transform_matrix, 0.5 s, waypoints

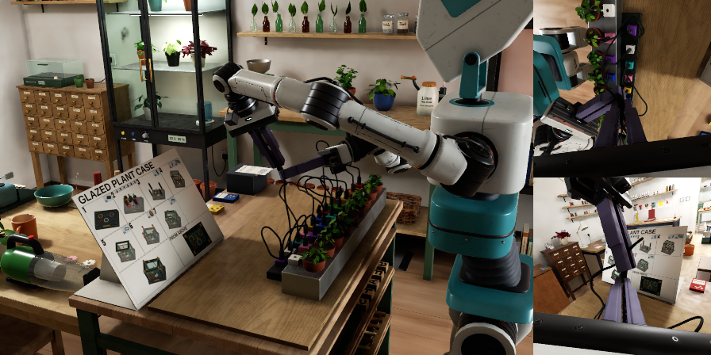R 500 126 242, 74 62 -25, 54 -78 -32, 4. L 521 125 276, -30 -37 -88, 91 16 -38, 12. Base. Camera -57 1386 721, 41 -85 -33, -90 -43 -3
right matrix: 0.396 0.539 0.743 0.500 -0.104 -0.778 0.620 0.126 0.912 -0.323 -0.251 0.242; gripper: 0.004
left matrix: -0.284 0.912 -0.296 0.521 0.914 0.164 -0.371 0.125 -0.290 -0.376 -0.880 0.276; gripper: 0.012
base: 0.000 0.000 0.000

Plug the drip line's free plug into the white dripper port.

right matrix: 0.396 0.539 0.743 0.499 -0.103 -0.778 0.620 0.125 0.913 -0.322 -0.252 0.242; gripper: 0.024
left matrix: -0.290 0.910 -0.295 0.522 0.911 0.168 -0.377 0.125 -0.293 -0.378 -0.878 0.277; gripper: 0.000
